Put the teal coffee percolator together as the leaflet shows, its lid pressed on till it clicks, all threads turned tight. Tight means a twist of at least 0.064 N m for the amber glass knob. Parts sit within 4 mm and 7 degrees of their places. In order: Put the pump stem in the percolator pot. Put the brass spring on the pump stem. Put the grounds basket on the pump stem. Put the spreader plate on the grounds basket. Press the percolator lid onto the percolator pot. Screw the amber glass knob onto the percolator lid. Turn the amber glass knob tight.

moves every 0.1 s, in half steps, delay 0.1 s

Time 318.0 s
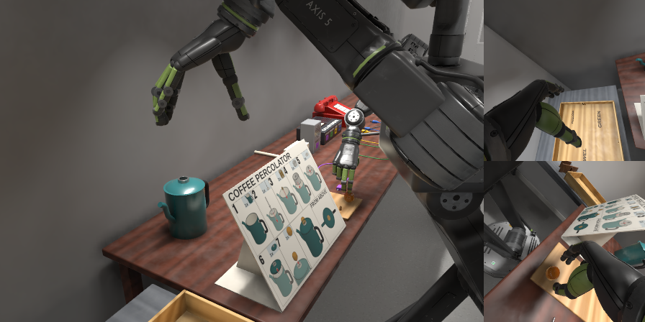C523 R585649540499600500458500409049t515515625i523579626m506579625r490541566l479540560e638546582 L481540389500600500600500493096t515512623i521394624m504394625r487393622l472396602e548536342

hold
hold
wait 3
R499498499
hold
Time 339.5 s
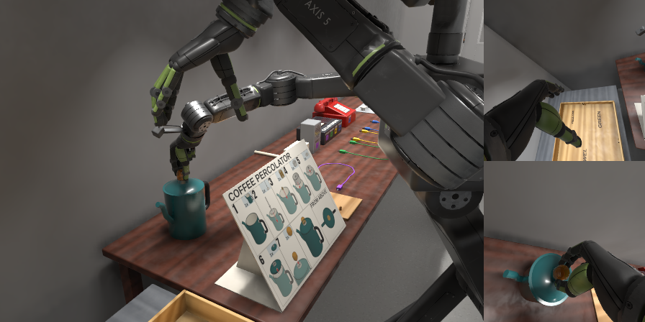C523 R450618508499600500466500594027t514523624i523565625m506565625r490541557l478541552e524564524 L480541388500600500600500493096t515512623i521394624m504394625r487393622l472396602e549535341

R507498501499534499500
hold
R506498503
hold
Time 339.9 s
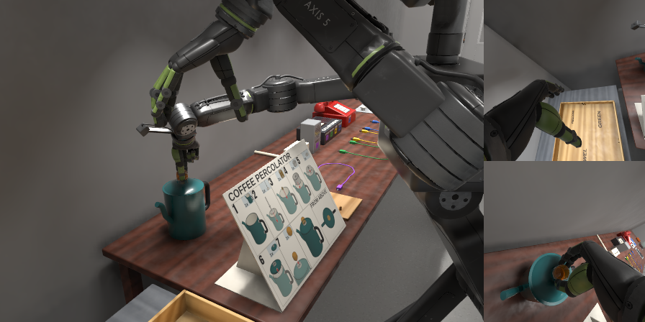C523 R450618508499600500487500599027t515523624i524565625m506565625r490542556l478542551e523564518 L480541388500600500600500493096t515512623i521394624m504394625r487393622l472396602e549535341

hold
hold
R506498503
R507498504
hold
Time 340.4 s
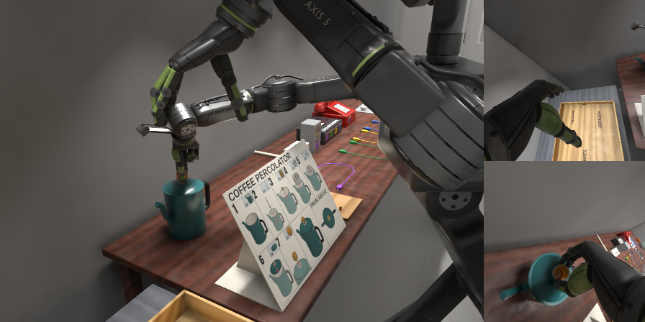C523 R450618508499600500487500599027t515523624i524565625m506564625r490542556l478542551e523564518 L480541388500600500600500493096t515512623i521394624m504394625r487393622l472396602e549535341

R506498503
Rt499514497r500501500
Rt499513497i499494498m500495498
R506498503500502500500t500506499i500497499m500498499
Rt500499500i500501500m500501500r500499500
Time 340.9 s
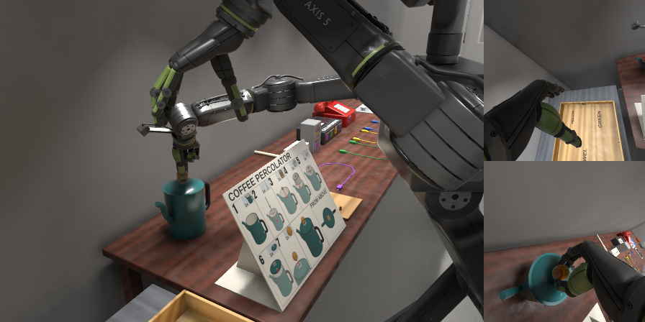C523 R451618508499600500488500599028t515522624i524565625m506565625r490543556l478542551e523564518 L480541388500600500600500493096t515512623i521394624m504394625r487393622l472396602e549535341

R504498501500502500500t500497500i500503500m500503500
R504498501500502500500t500496500i500505500m500504500
R503498503500484500500t500495500i500508500m500508500r500499502l500499501e500496517
R503498503500456500500t500498500i500506500r500499506l501498505
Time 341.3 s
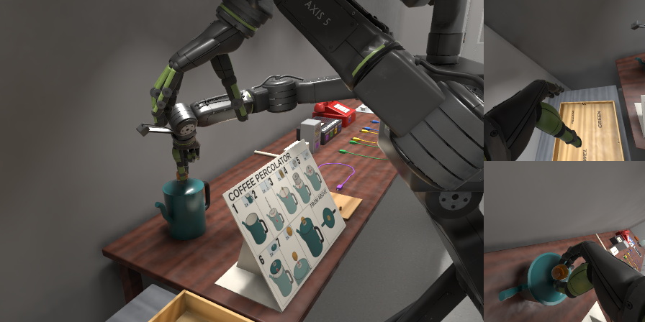C523 R451619508500600500484500599037t516518624i524571625m506569625r490541556l478541551e524564519 L481541388500600500600500493096t515512623i521394624m504394625r487393622l472396602e549535341

R501496504500426500500t500501500i500503500r500499506l500499504
R500496503500402500500r500499503l501498504e525492607
R501496501500390500500t499502500r500500502l501499504
R503496500500386500500r500500502l501499504e540494600
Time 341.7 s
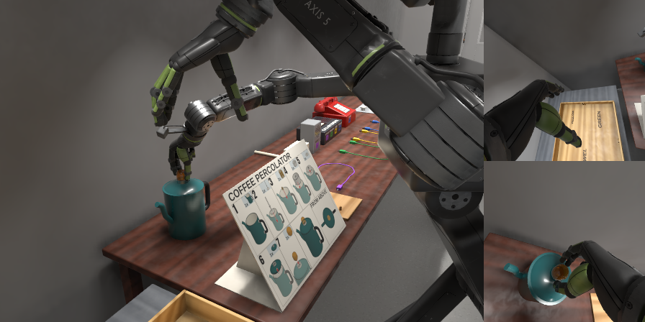C523 R450618509500600500426500567040t516519624i524574625m506573625r490540562l479539556e529562542 L481540389500600500600500493096t515512623i521394624m504394625r487393622l472396602e549535341

R503498500500390500500r500500502l500501503
R501496499499398501500r500500502l500500502e534498563
R501496499499406501500r500500502l500500501e523496542
R501496501499416501500r500500502
